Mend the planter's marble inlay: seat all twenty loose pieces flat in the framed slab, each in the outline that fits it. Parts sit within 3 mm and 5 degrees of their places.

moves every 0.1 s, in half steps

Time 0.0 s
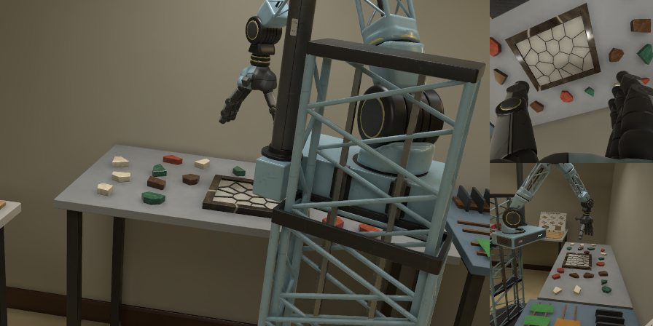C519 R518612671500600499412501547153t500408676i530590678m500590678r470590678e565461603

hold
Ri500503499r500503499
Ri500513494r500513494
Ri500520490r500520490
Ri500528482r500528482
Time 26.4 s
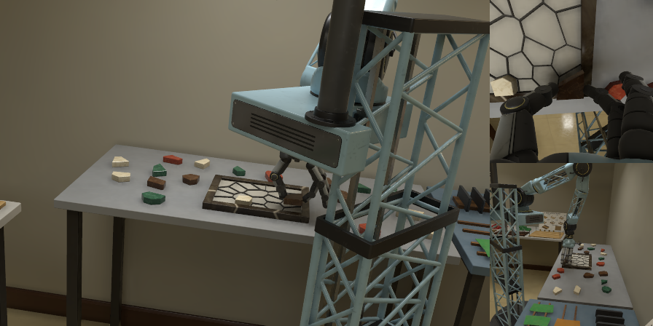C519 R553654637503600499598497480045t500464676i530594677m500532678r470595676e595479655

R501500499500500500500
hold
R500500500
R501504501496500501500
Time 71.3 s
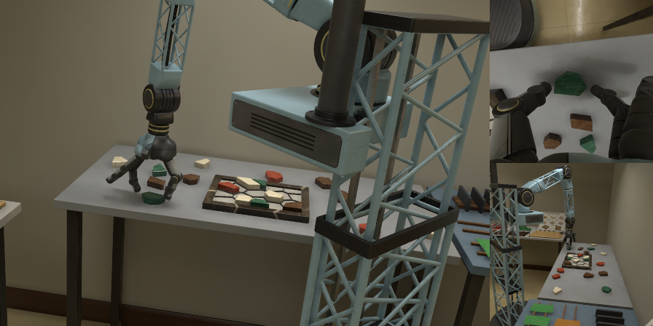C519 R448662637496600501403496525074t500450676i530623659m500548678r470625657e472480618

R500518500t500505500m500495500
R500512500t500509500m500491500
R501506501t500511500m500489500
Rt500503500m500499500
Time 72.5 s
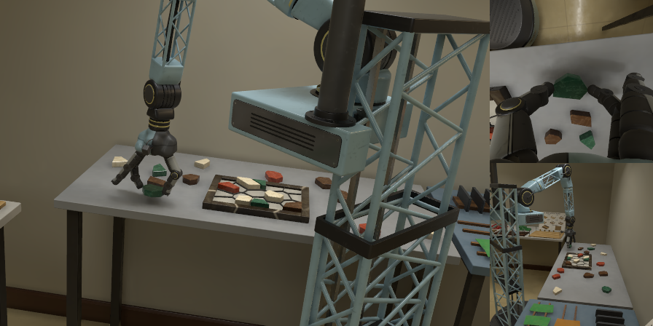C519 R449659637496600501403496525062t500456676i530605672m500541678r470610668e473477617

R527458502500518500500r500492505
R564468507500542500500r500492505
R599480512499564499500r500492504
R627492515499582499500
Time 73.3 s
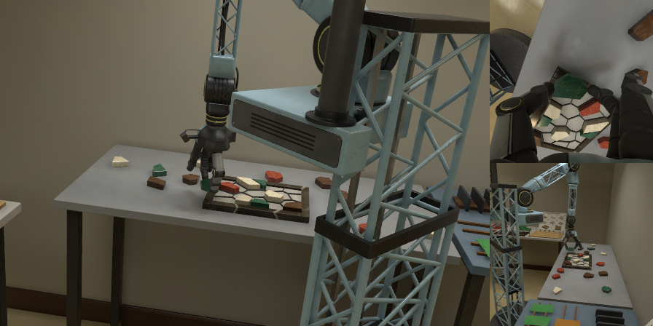C519 R489652641498600504463496593062t500456676i530602674m500541678r470595676e499467633

R643500516499592499500e606498564
R644502515500594500500e609502558
R644502515501594501500e609504553
R644504515500594500500e612506547
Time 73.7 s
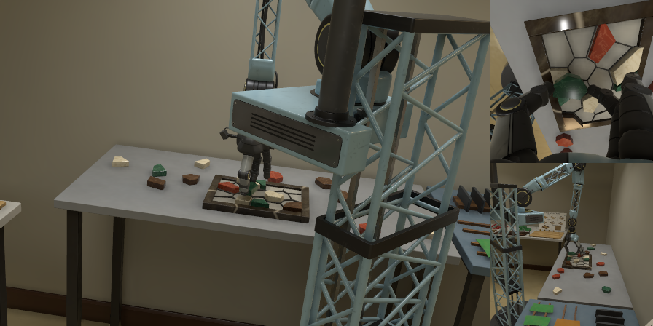C519 R523652645501600504537496593062t500456676i530602674m500541678r470594676e522467646

R643506516500594500500e614508542
R634508516500588500500e619510534
R619508515500576500500e616508526
R585506509500556500500e588506515
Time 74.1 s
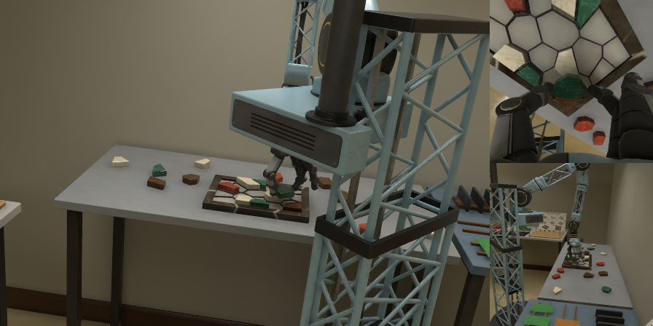C519 R549654648503600502583496555062t500456676i530602674m500541678r470594676e548469653

R549504504500532500500e549504507
R518500501501514499500e517502503
Re503500500
R500500500
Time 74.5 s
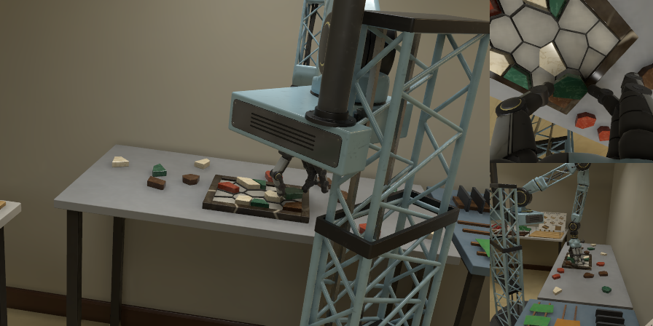C519 R553654648503600502589496546062t500456676i530602674m500541678r470594676e555469655

hold
hold
R500504500
R501510501
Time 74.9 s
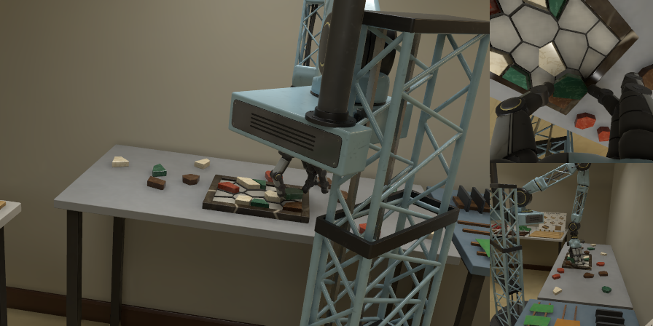C519 R553655648504600502588496547062t500456676i530602674m500541678r470594676e555470655

R500516503e499518510
R499520501e500520511
R499518499e503520511
R501516499t500507499m500489498e503518508
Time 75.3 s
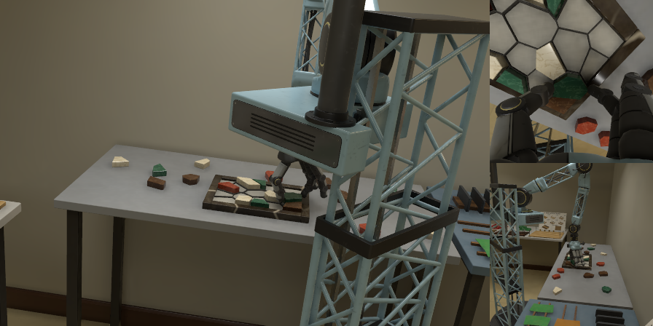C519 R553659649504600503588496547062t500456676i530602674m500541678r470594676e555474657

R501512499t500503500i500502499m500495500e501512507
R500508500t500499500i500501500m500501500e501508504
Re503502503
R500502500t500499500
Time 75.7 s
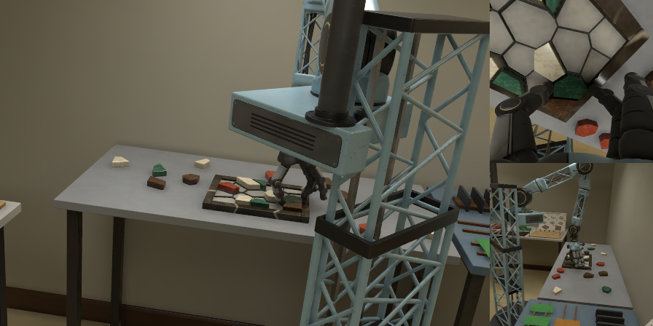C519 R553660649504600502588496547065t500455676i530603674m500543678r470594676e555476658

Rt500499500i500499500m500501500
Rt500498500i500504498m500503500r500506498
Rt500497500i500503499m500503500
Ri500501500
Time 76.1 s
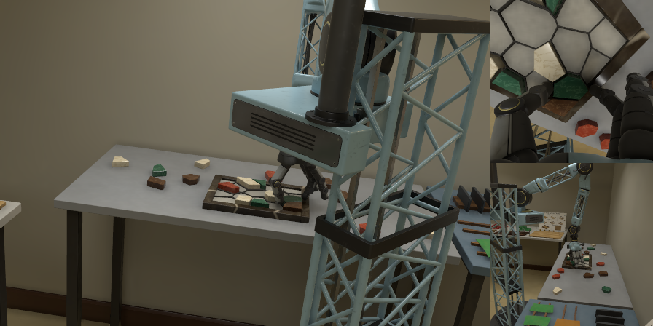C519 R553661649504600503588496547068t500453676i530605672m500545678r470599674e556476658

Rt500499500i500509494m500501500r500512493
R500494500r500516490
R500488500i500515489r500516489
R500480500r500514489
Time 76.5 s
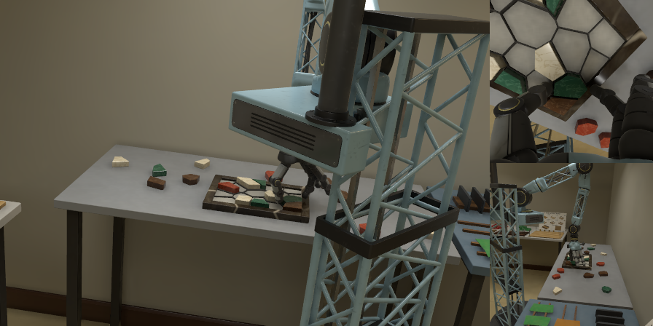C519 R553659649504600503588496547070t500452676i530616664m500546678r470615664e555475658

R501476499t500501500i500511491m500499500r500511491
R509474494t500505500m500495500
R518476487500498500500t500508500m500492500
R550480471500494500500t500510500m500490500
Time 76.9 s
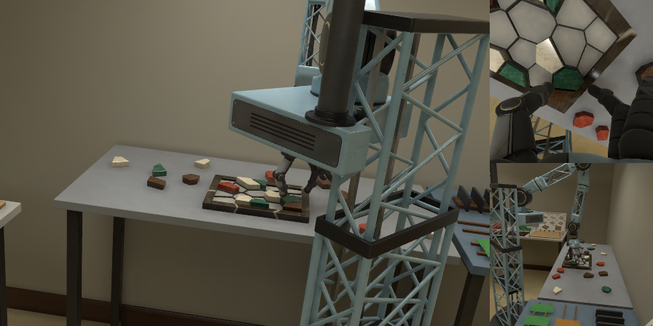C519 R556654647504600503588495548060t500457676i530623659m500540678r470624657e557470655

R582488449500492500500t500503499i500501499m500495499r500499501
R606496434499488501500t500501500i500502498m500499500r500501500
R615504428499488501500t500502500m500498500e626514493
R618510428500488500500i500502498m500497500r500500501
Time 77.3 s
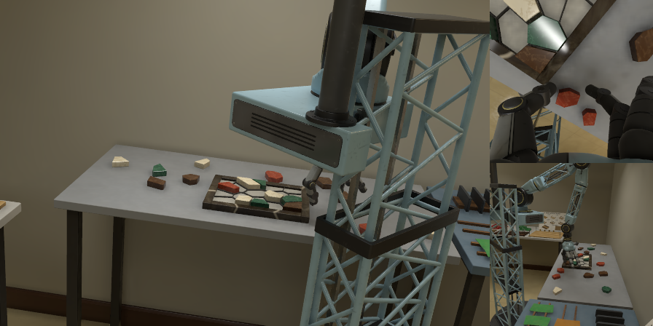C519 R578653634503600503584496555053t500460676i530623659m500536678r470625656e579470653

R619516427500488500500t500505499i500499500m500492498r500495504
R619520427499486499500t500502500i500502498m500499500r500499500
R613520430499488499500t500503500m500497500r500500499
R585518444499490499500t500500501m500503501r500503497
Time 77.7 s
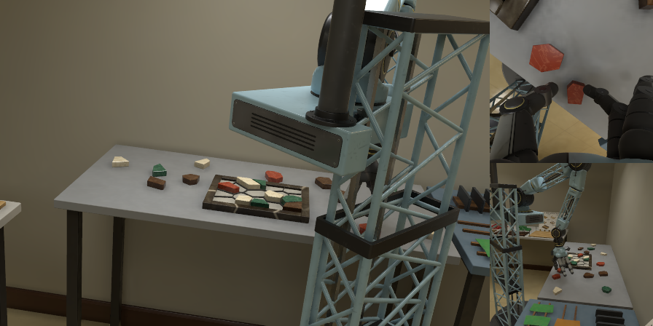C519 R602657619503600503578496562046t500464676i530621661m500532678r470619662e606476649

R554512463r500503497
R526508483500498500500i500505496r500503497
R508504497r500503497
Ri500503497
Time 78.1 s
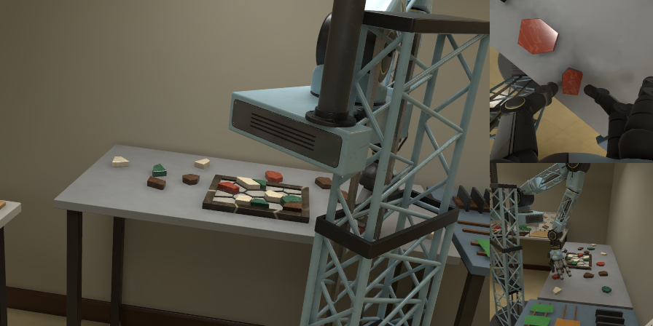C519 R607659616502600503577497564048t500463676i530624658m500534678r470616664e615479646

R500498500499500499500r500505496
hold
hold
R499508501r500505496
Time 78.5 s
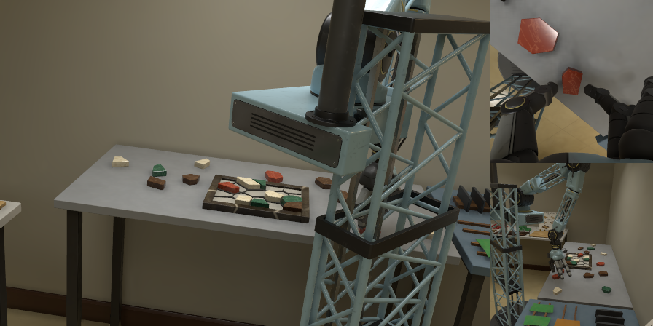C519 R607659616503600502577496564048t500463676i530625657m500534678r470621661e614479646

R500516503r500505496
R500522503
R500522503t500503499m500499500
R499518501t500506499m500495500
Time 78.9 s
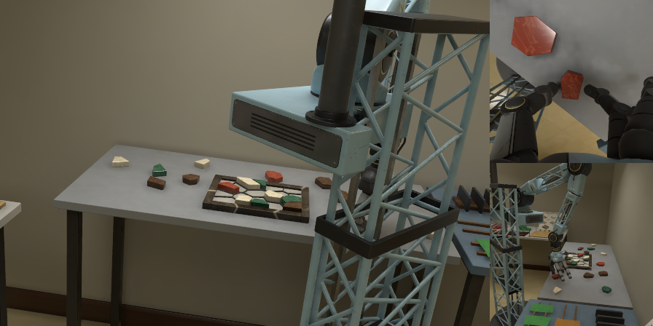C519 R607663616503600502577497564047t500464676i530625657m500534678r470624657e615483648

R500512500t500510499m500492500
Rt500511500m500489500
Rt500511500m500489500
Rt500500499i500499501m500497499r500499501
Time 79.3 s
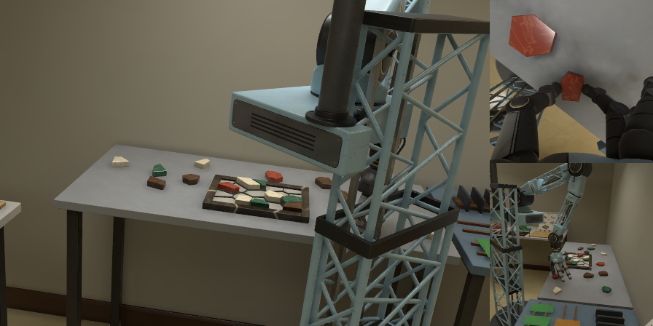C519 R607664616503600502577496564035t500471677i530625657m500529679r470625657e615485649

Rt500502498i500493506m500492497r500495505
Rt500505497m500488495r500493506
R499492499i500492506m500489496r500492507
R499480499t500509498i500492506m500488497r500490507
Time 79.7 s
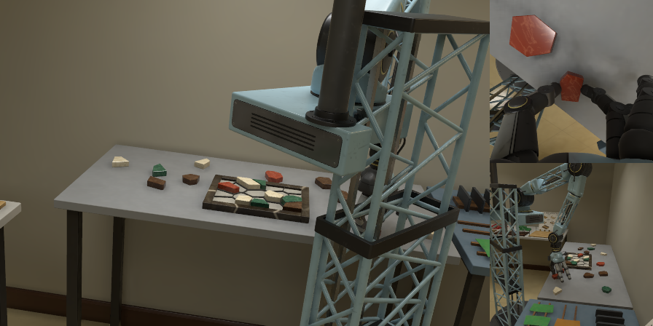C519 R607663616503600502577496564035t500469676i530617663m500527678r470616665e615484649

R500466500i500492506m500489497r500493505
R499458501i500492505r500494504
R493456510500496500500i500492505r500492505
R482460521500492500500t500508498i500492505m500488497
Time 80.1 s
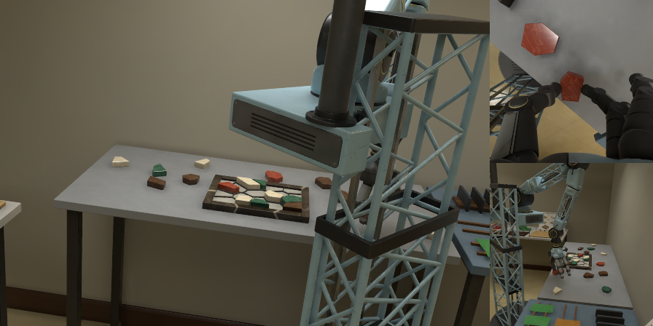C519 R606655617503600502576496565035t500470676i530607670m500528678r470607671e612475645

R456470549500480500500i500492505r500494503
R432480576500466500500i500492505r500495502
R415490599500458500500i500493504r500496502
R409496604500454500500r500494503
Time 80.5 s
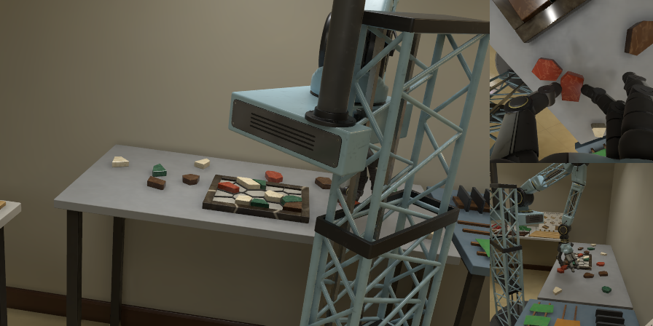C519 R591652634502600503558496581035t500470676i530599675m500528678r470601674e594468649

R406500607500452500500
R403502610500452500500
R400504613501452501500r500497501
R402506611501452501500
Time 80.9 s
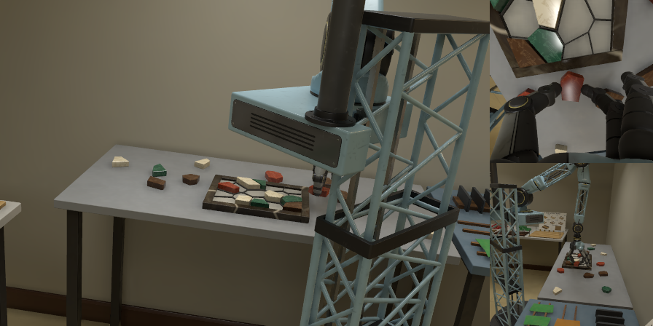C519 R571652657500600503526497596035t500470676i530597676m500528678r470595676e571467653

R410506603503454500500
R419506592503460500500
R443504565501472501500
R469504537501484501500
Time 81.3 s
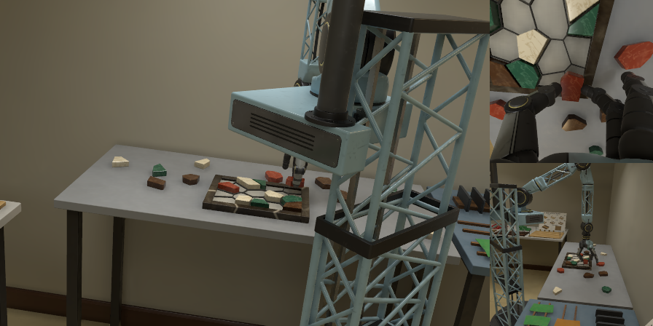C519 R557654673499600503501497600035t500470676i530597676m500528678r470595676e559469655

R489502514
hold
hold
hold
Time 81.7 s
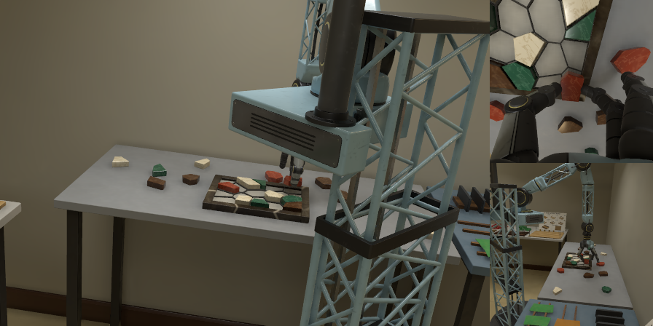C519 R556654674499600504500496600035t500470676i530597676m500528678r470595676e558470655

R503498500500500500500
hold
R500502500
R501508501
R501514501500500497500
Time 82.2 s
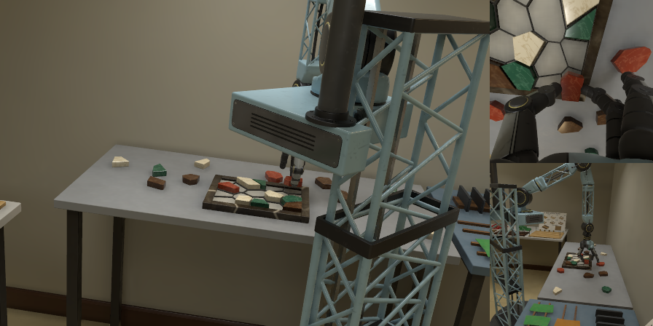C519 R556654674499600504499496600035t500470676i530597676m500528678r470595676e559471655

R501518501
R499520499
R500516500
R501514499t500504499m500493498
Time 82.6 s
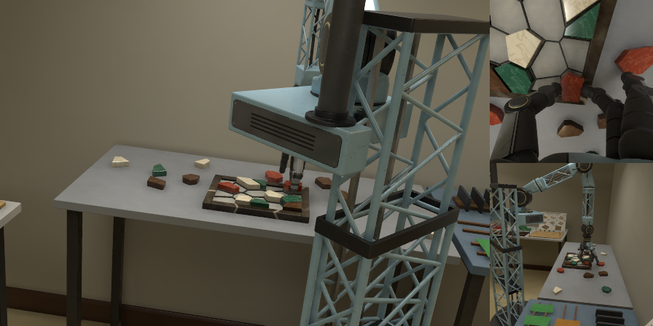C519 R556659675500600504499496600035t500470676i530597676m500528678r470595676e556474657

R500508500t500501500m500499500
R500504500t500499500m500501500
R500502500
Rt500499500m500501500
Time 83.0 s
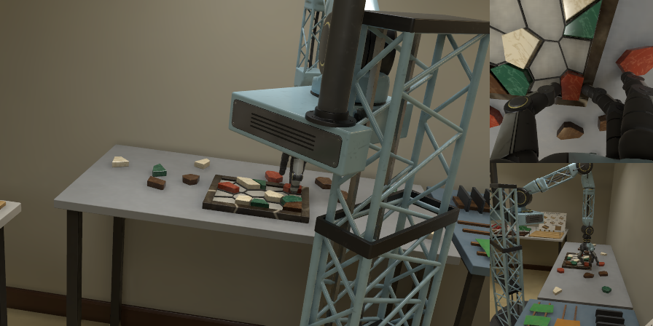C519 R556660675500600504499496600037t500469676i530597676m500530678r470595676e556476658

Rt500498500
R500500500t500497500m500503500
Rm500502500
Ri500509495r500510495
R500498500i500516491r500517491
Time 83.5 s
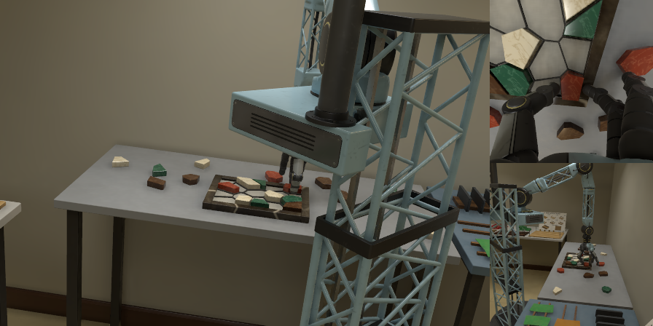C519 R556660675500600504499496600043t500466676i530601674m500532678r470599674e556476658

R500492500i500516490r500517490
R500486500i500514491r500516489
R500480500r500514489
R503476503500498500500t500497500i500508493m500503500r500511492
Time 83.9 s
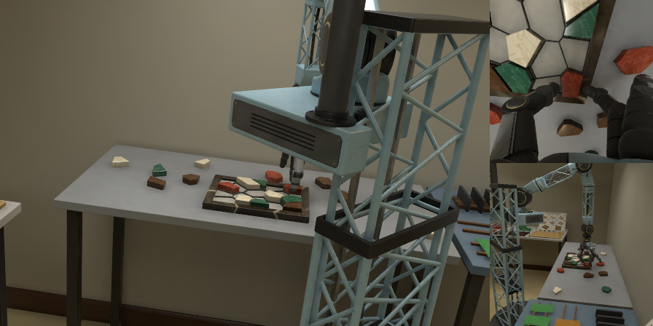C519 R556657675500600504499496600043t500466676i530616665m500532678r470619661e556473657

R508476506500494500500t500494500i500505496m500506500r500507495
R521480518500484500500t500491500i500505496m500509500r500503497
R541486538500470500500t500489500m500511500
R559494557500456500500t500488500i500505496m500512500r500501499
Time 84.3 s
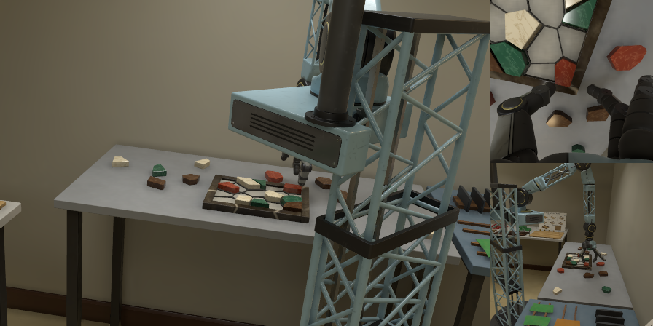C519 R562653680500600504483496599062t500457676i530620661m500542679r470621661e563470655

R570502565497448500500t500487500i500505495m500512500r500505496
R575510570499444499500r500505496
R576514571500444500500i500504496
R573518568500446500500
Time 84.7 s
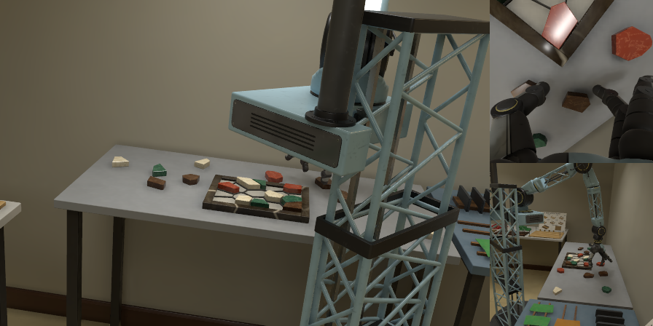C519 R577656695498600503446497584082t500447676i530620661m500551679r470624657e585476656

R569520564500450500500
R554520551501460501500
R534514531501476501500e557532495
R517508514503488500500i500505496e527516496
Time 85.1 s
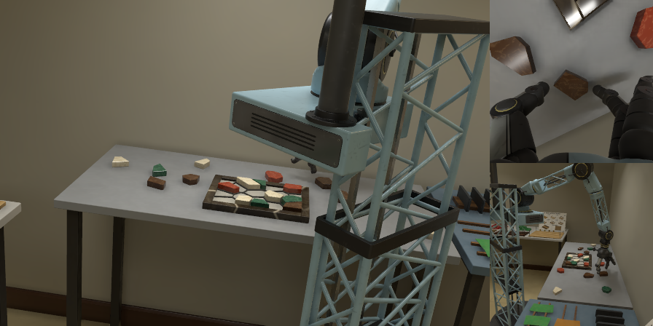C519 R587659704497600502427497568083t500446676i530621660m500552678r470624658e604485654

R504504504501496499500
hold
Ri500501499
hold
R500502500
